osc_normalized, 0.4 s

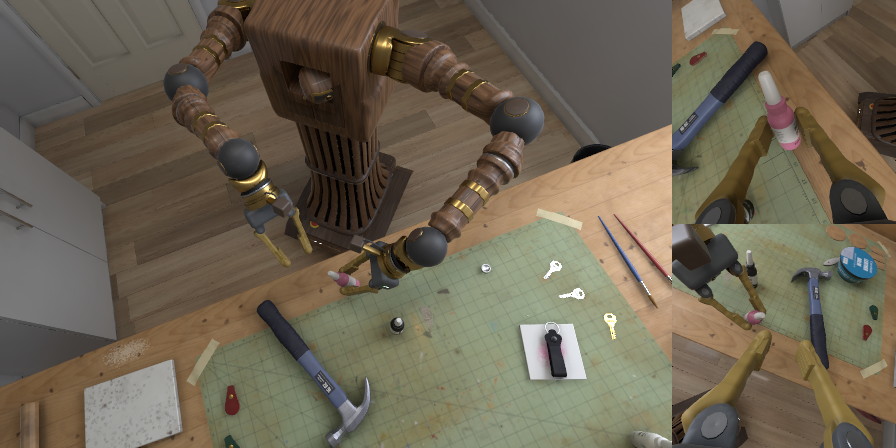R 584 200 163, 40 59 -70, 83 -56 -1, 32. L 573 303 67, 38 -62 -69, -89 -45 -7, 27. Camera 754 441 861, -33 -25 -91, -41 91 -10

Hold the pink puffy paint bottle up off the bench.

[0.002, -0.001, 0.000, 0.000, -0.016, 0.001, 0.36, 0.092, -0.321, 0.016, -0.404, -0.271, 0.552, 0.57]
